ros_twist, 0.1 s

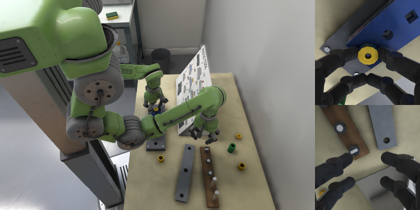R 409 -220 151, 0 0 -100, -69 73 0, 35, tips 18 -26 146, 18 25 146, -18 25 146, -18 -26 147. L 275 69 77, -3 7 -100, -89 -46 0, 20, tips 19 18 146, 18 -18 146, -18 -7 142, -18 6 142. Base. Camera 113 -603 927, 17 62 -77, 94 -32 -5

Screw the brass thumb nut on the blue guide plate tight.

right_twist: {linear: {x: 0.000, y: 0.000, z: 0.000}, angular: {x: 0.00, y: 0.00, z: 0.00}}
right_gripper: {position: 0.034}
right_thumb: {thumb_x: 0.000, thumb_y: 0.000, thumb_z: 0.000}
right_index: {index_x: 0.000, index_y: 0.000, index_z: 0.000}
right_middle: {middle_x: 0.000, middle_y: 0.000, middle_z: 0.000}
right_ring: {ring_x: 0.000, ring_y: 0.000, ring_z: 0.000}
left_twist: {linear: {x: -0.001, y: -0.002, z: 0.003}, angular: {x: 0.00, y: 0.00, z: 0.00}}
left_gripper: {position: 0.022}
left_thumb: {thumb_x: 0.002, thumb_y: 0.019, thumb_z: 0.005}
left_index: {index_x: 0.000, index_y: -0.016, index_z: 0.005}
left_middle: {middle_x: 0.000, middle_y: -0.010, middle_z: 0.007}
left_ring: {ring_x: 0.000, ring_y: 0.010, ring_z: 0.007}
cmd_vel: {linear: {x: 0.000, y: 0.000}, angular: {z: 0.00}}
